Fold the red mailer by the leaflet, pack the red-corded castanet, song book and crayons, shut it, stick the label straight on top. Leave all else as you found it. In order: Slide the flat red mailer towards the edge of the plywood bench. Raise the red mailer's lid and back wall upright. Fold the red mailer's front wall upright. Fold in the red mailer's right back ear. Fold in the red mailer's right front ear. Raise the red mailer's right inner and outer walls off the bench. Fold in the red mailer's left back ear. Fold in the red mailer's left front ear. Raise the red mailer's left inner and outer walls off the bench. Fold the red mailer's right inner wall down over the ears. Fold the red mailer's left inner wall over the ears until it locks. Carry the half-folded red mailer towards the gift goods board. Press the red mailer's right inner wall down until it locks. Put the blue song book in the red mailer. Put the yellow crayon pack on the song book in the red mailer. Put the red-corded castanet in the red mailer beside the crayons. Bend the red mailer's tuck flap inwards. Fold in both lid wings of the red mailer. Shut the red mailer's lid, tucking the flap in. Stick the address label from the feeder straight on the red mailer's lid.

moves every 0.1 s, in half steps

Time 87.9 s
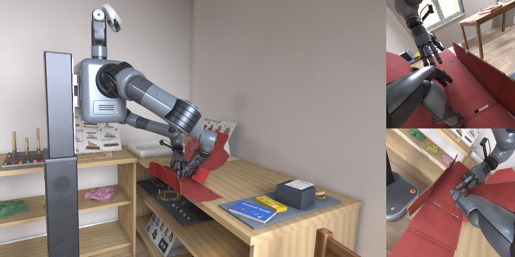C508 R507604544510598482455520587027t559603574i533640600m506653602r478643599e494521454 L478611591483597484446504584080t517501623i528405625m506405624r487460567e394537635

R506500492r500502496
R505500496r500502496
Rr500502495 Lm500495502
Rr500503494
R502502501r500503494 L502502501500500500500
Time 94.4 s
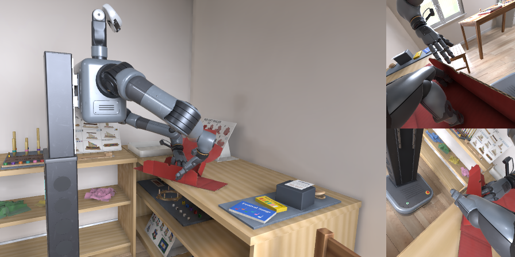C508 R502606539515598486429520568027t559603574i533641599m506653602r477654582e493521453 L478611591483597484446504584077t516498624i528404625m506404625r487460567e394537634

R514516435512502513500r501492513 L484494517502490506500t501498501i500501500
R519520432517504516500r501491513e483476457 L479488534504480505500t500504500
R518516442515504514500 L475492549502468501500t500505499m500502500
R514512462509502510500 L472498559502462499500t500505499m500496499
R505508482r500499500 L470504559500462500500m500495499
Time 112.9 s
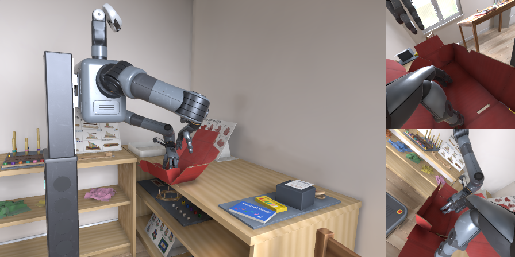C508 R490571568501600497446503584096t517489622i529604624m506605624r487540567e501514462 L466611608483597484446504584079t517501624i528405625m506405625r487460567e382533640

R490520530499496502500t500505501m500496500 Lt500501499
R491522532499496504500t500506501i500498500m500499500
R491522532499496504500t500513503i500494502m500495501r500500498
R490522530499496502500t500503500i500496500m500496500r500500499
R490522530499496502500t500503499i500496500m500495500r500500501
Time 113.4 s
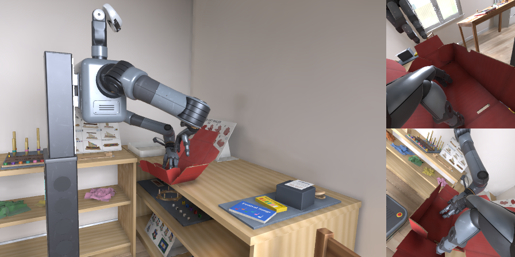C508 R487576574498600496443502582085t517498625i528599625m506600625r487540566e502519471 L466611608483597484446504584080t517502623i528405625m506405624r487460567e382533640

R490520530499496502500t500499499m500496500r500500501 Lt500500501m500505502
R490522530497496503500t500501499i500497499m500495500
R490524530499496502500t500504500i500496500m500495500
R490526528499498502500t500504500i500496500m500495500
R490534522t500504500i500495500m500495500
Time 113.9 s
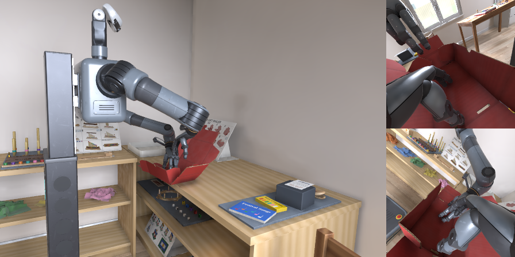C508 R484583583496600494439502580074t517502624i528593625m506592625r487540567e501523480 L466611608483597484446504584079t517501624i528405625m506405624r487460567e382533640

R491542517t500504500m500495500
R492552515t500504500i500496500m500495500
R493566512t500504500i500495500m500495500 Lt500501500
R496588507t500504500i500495500m500495500e482530518
R499596504t500504500i500495500m500496500e480530516
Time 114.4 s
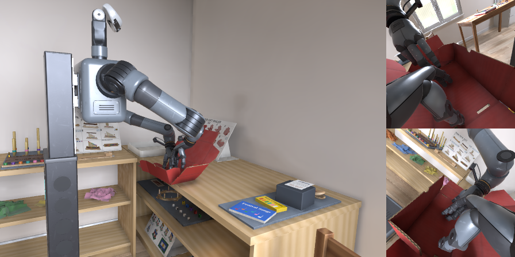C508 R482598586495600494439502579058t517507624i527585625m506579624r487540567e498529486 L466611608483597484446504584079t517500624i528405625m506404625r487460567e382533640

R501586504t500504500 Lm500505502
R495576506 L491520498504500507500t500503499m500507501
R488556508m500519503 L495512497504498507500
R480544508m500518501 L492500502506494507500
R473526508491494498500m500517500 L485484519511490503500t500499500m500507499
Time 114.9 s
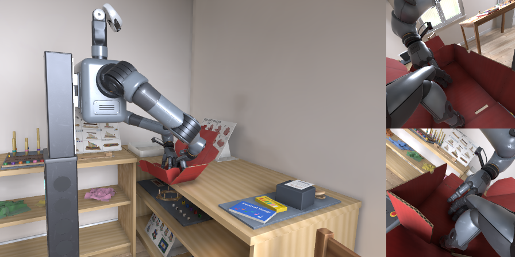C508 R484612586494600497442499581054t517509624i527583625m506575624r487540567e494534487 L464611608484597483443505582079t517503623i528405625m506409626r487460567e379532641

Rm500516501 L476468539518488497500t500502500i500497500m500499498
R489508499t500505500m500515501 L458462556524490489500m500495498
Rt500503500m500510502 L442468570525494486500t500502500m500493499
Rt500505500i500498500m500499502r500500499 L439478581521496487500t500502500i500498500m500493500
Rt500508500i500496500m500494501r500500497 L445486590514496492500i500498500m500494500
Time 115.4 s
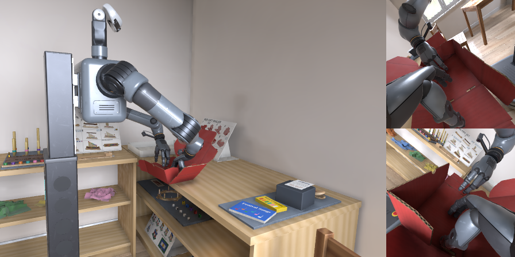C508 R482612586495600496440501580055t517512624i527582625m506585623r487540567e494534488 L452603625495600500437497577085t517505623i528402625m506404625r487460567e361519645

Rt500499500i500499500m500497501r500500501 L454494597507496496500t500502500i500498500m500496500
R500510494t500497500i500501500m500499501r500500501 L462500601502496499500t500502500i500498500m500497500
L467504600498496501500e495480506
Rt500497500m500500502 L472506600t500502500i500498500m500497500e503494503
Rm500499502 L477508605498498499500e513510500
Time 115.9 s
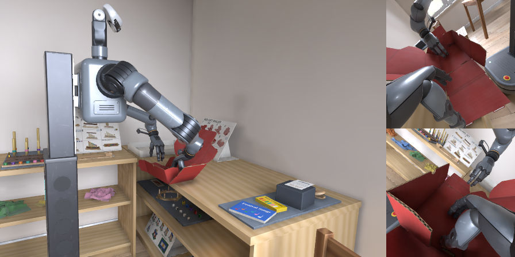C508 R482612587495600496439500579054t517512624i527582625m506583624r487540567e494535488 L442602651497600502434496575093t516508623i529399625m506399625r487460567e356513646

L483512597497498497500i500499500e518518499
R499510496m500498502 L487510575498498499500
L492508548500498500500t501500500
L499502523
L502500506
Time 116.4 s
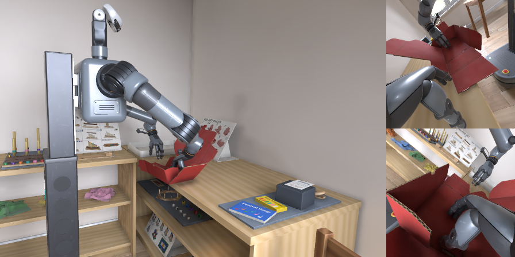C508 R481612587495600496439500580054t517511624i527582625m506582625r487540567e494534488 L439604668499600500433499574095t517509623i529398625m506397625r487460567e360516646

hold
hold
Rm500499501
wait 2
L502502501
hold
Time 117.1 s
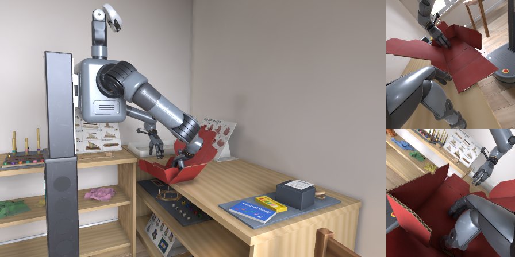C508 R481612587495600496439500580054t517511624i527582625m506582625r487540567e494534488 L439604668499600501433499574095t517509623i529398625m506397625r487460567e360516646

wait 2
Lt502499501i500498500
Rm500500501 Lt525485502i501491497m500493500r500501504
Lt552456493i503476487m500477496r500498523
Rm500500501 Lt557427474i504467478m500462486r498463550
Rm500501500 Lt529413456i504469477m500465483r493411537
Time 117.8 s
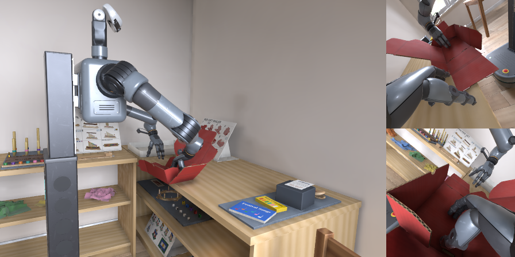C508 R481612587495600496439500580054t517511624i527582625m506582625r487540567e494535488 L439604668499600501433499574079t568472618i531378616m506375621r487457593e360516646

Lt492426457i502482484m500474482r492405511
Li501492492m500486489r494435485
Rm500500501 Li500497496m500492493r498478486
Rm500499501 Lt491494497i500497496m500497497r499491492
L506506505r499493493
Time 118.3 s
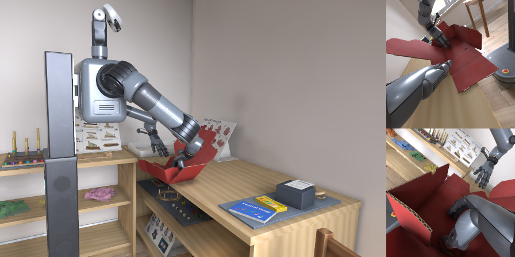C508 R482612587495600496439500580055t517511624i527582625m506583624r487540567e494535488 L439604668499600501433499574029t561399575i533360599m506347602r479362604e360516646

Rm500499502 L519518513498498499500
L535534525497498497500i500499499
L552550534497498497500
L561552528497498497500
L560540499
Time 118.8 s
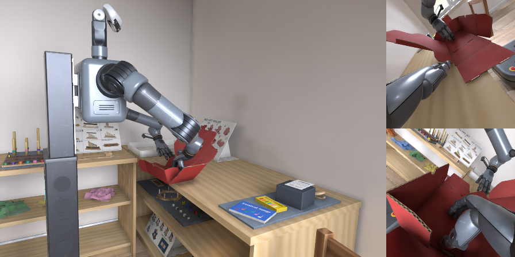C508 R481612587495600496439500580054t517511624i527582625m506582624r487540567e494535488 L449614674502600497432503573028t558397574i533357596m506347601r478356597e376526644

L549524475500502500500
L531504464502510501500
L515488466507520504500
L503474474512532507500e494478514
L495466483516536510500
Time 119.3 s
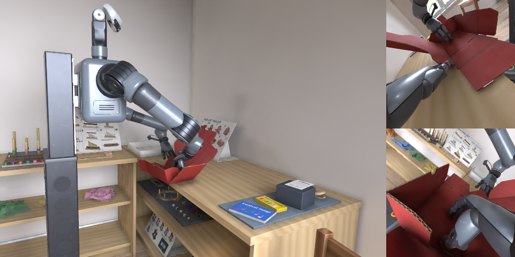C508 R481612587495600496439500580054t517511624i527582625m506582625r487540567e494535488 L456614667499600502443498582028t558397574i533357596m506347601r478356597e381526644

L484464480521526513500
L473466473523512514500
L464470463521500513500
L460476456516490512500
L459482454511484507500
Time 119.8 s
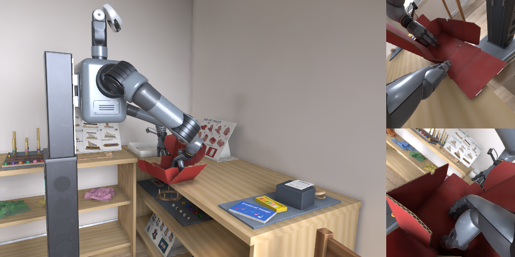C508 R481612587495600496439500579054t517511624i527582625m506582625r487540567e494535488 L448605660488597521451475584028t558397574i533358597m506347601r478356597e369517648

Rm500501501 L460486451505484503500
L464486450501484502500
L470488448498484501500i500499498
L483490444498486501500i500498498
L497494440498490501500i500499499
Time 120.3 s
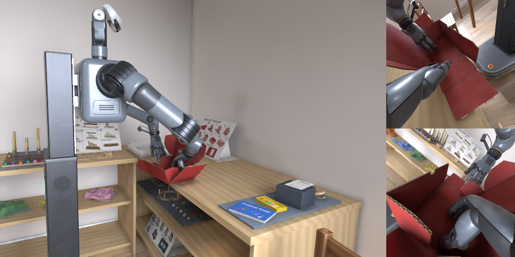C508 R481612587495600496439500579054t517511624i527582625m506582624r487540567e494535488 L439602646483596521439473575028t558397574i533357596m506348603r478356597e356510647

L504498438498492499500
R503510495 L510504443497494497500i500501501e498504499
L521510452494496495500m500498498
Rm500501502 L531512464494498493500m500499499r500499498
L534512479494500495500
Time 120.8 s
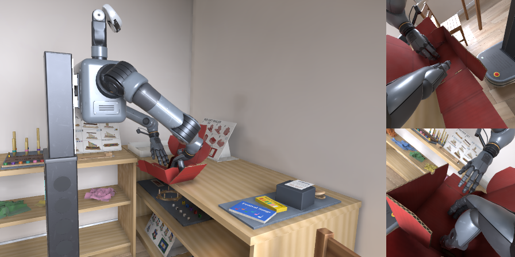C508 R481612587495600496439500579054t517511624i527582625m506582624r487540567e494535488 L443603632485597517434477572029t558397574i533357596m506346601r478357598e357513647

Rm500502502 L527508492495500497500r500498498
L514504498r500499499
Lr500499499
Lr500499499
hold
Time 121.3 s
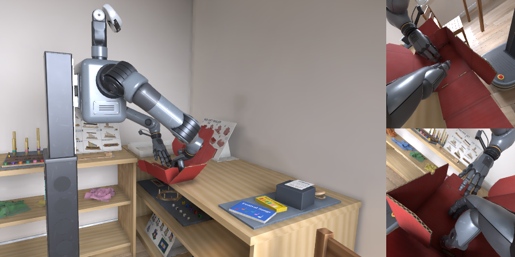C508 R481612587495600496439500579054t517511624i527582625m506582625r487540567e494535488 L446604631486598515434479572028t558397574i533357596m506347601r478356597e359515646

hold
hold
Rm500502501
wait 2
L491498511
L478496525
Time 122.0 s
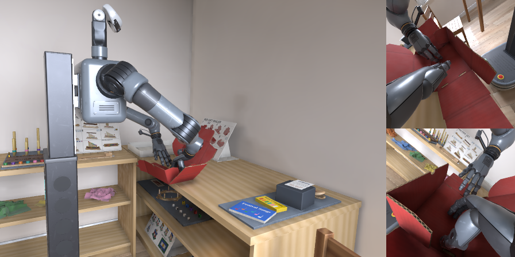C508 R481612587495600496439500579055t517511624i527582625m506582624r487540567e494535488 L446604631486598515434479572029t558397574i533357596m506347601r478355596e358515647

L462492541
L447492552499500498500
L431490563497500497500r500501501
L418490568495500497500
L409496565494498495500
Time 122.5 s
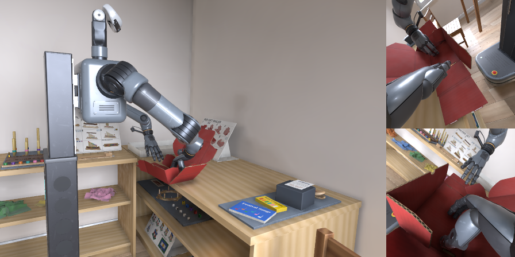C508 R481612587495600496439500579055t517511624i527582625m506582624r487540567e494535488 L430601645488598513434482573029t558397574i533357596m506347601r478356597e349501646

L400504555493496496500
L396510529492494494500
L398516501492494494500
L406518464492494494500
L415518434494494495500
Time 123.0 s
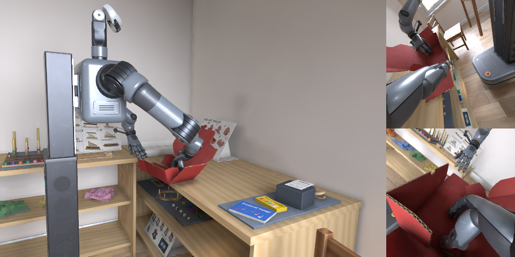C508 R481612587495600496439500579055t517511624i527582625m506582624r487540567e494535488 L403604649494600506429492570029t558397574i533357596m506347601r478356597e340486643

L421520419495494497500
L428520415495494497500
L459522418495494497500
Rm500501502 L496524424
L533524436498498499500
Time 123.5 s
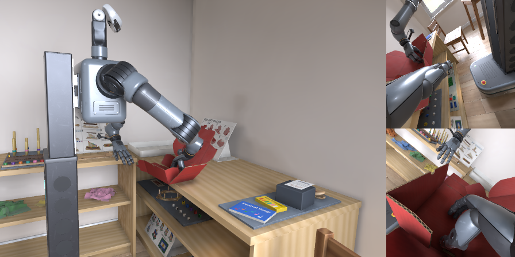C508 R481612587495600496439500579055t517511624i527582625m506582624r487540567e494535488 L390610627497600503426496567029t558397574i533357596m506347601r478356597e338481641

L557520447e502546508
L560512478e509538510
L550504514e509524508
L541498538503502503500
L540490542509504508500
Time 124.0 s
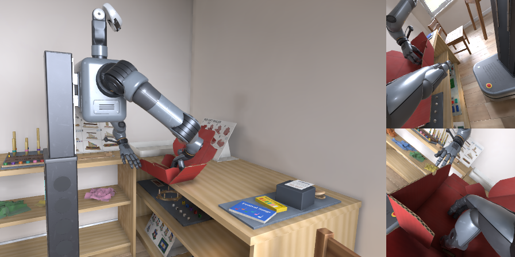C508 R481612587495600496439500579055t517511624i527582625m506582625r487540567e494534488 L403612625496600503426495567029t558397574i533357596m506347601r478356597e340489643

L544484541512508513500
Rm500502501 L548480536515512514500
L546484528512510511500
L537488520509508508500
L523494514506506505500
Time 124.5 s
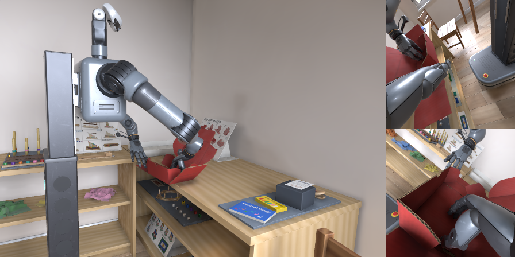C508 R481612587495600496439500579055t517511624i527582625m506582625r487540567e494534488 L413608633487598514434481572029t558397574i533357596m506347601r478356598e343493645

L510498505r500499499
hold
hold
L514494506501502502500r500499498
L529490512502506501500
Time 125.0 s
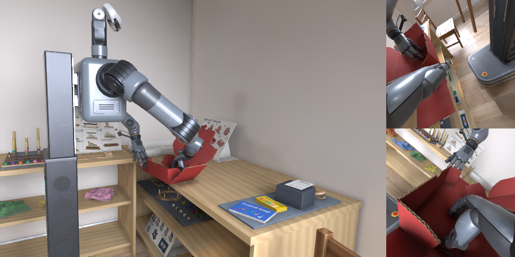C508 R481612587495600496439500579055t517511624i527582625m506582625r487540567e494534488 L415607634486598516435479573029t558397574i533357596m506347601r478357598e344494645

L544486516502512501500r500498498
L557484516503516503500r500499499
L567486509503518503500r500499499
L568492498501518502500r500499499
L568496490500518500500
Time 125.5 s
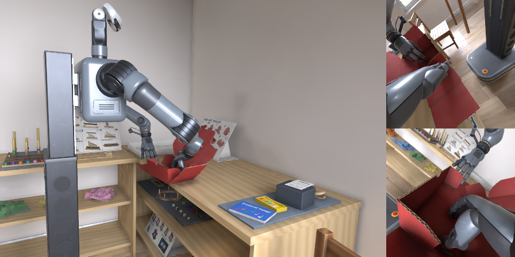C508 R481612587495600496439500579055t517511624i527582625m506582624r487540567e494534488 L430604637486597520447476581028t558397574i533357596m506348602r478355596e352503647

L566502484499518498500r500500501
L561508475499518498500r500501501
L551512468498516499500
L531510465496510499500
L514508469495506497500
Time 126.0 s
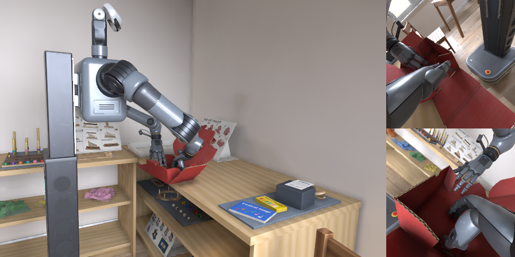C508 R481612587495600496439500579055t517511624i527582625m506582624r487540567e494534488 L444605630490598520459478589028t558397574i533358597m506347601r478356597e362514647

L505504482
Li500499499
hold
hold
Li500499499
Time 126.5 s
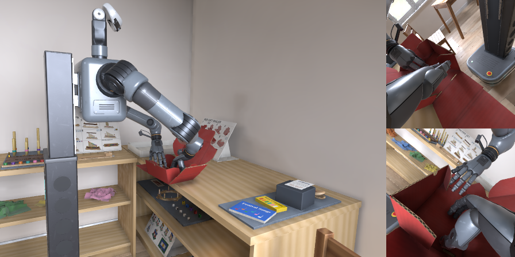C508 R481612587495600496439500579055t517511624i527582625m506582624r487540567e494534488 L444606628492598519460479589028t558397574i533358597m506347601r478356597e362515647

hold
hold
Li500499499
hold
hold
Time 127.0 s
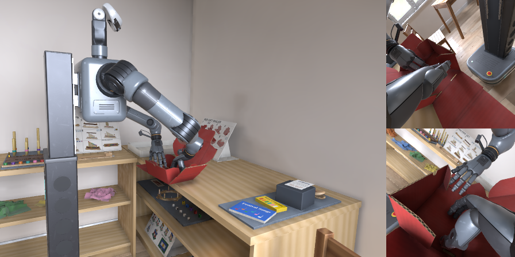C508 R481612587495600496439500579055t517511624i527582625m506582624r487540567e494534488 L444606628492598519460479589029t558397574i533357596m506347601r478356597e362515647

Li500499498
L497498505i500500499
L488494514500496500500i500499499
L473488527500490500500i500500499
L458484540498484501500i500500501
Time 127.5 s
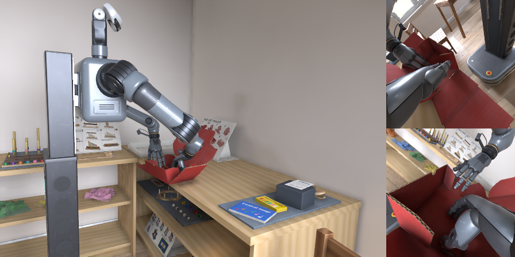C508 R481612587495600496439500579055t517511624i527582625m506582624r487540567e494534488 L441604631491598519457479588029t558397574i533356595m506347601r478356597e359512647

L443482555498480501500
L432484566496480499500
L421494563491480498500
L410506548485478500500
L402518527478478504500i500501500
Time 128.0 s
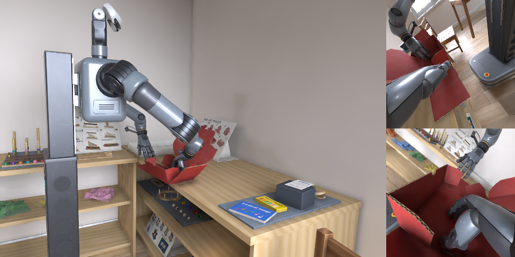C508 R481612587495600496439500579055t517511624i527582625m506582624r487540567e494534488 L419602645489599508439487578029t558397574i533357596m506347601r478356597e347497646

L396526508473480506500
L391534497474482504500
L392540495479488500500
L405548495482494497500e480514489
L421562495486498494500e487536491
